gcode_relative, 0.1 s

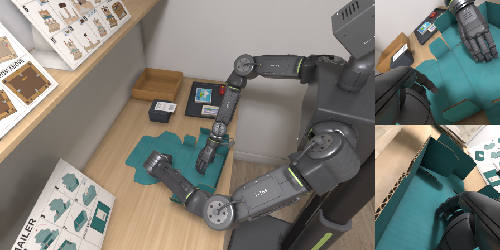R 425 -13 813, 1 1 -100, 24 97 1, 74, tips 13 -5 105, 18 81 105, 4 82 104, -11 83 102, -23 82 89. L 555 138 909, 0 -2 -100, -21 98 -2, 41, tips 13 -3 105, 13 -76 106, 5 -36 63, -8 -34 56, -18 -33 50. Base. Camera 252 688 1763, 27 -68 -69, -93 -38 1

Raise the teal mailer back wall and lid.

T1 G91 G1 X0.0 Y0.0 Z0.0 A0.0 B0.0 C0.0 S72.2
T2 G91 G1 X2.1 Y-0.3 Z-8.3 A0.0 B0.0 C0.0 S35.1
T2 M100 (thumb) 0.1 -1.0 0.0
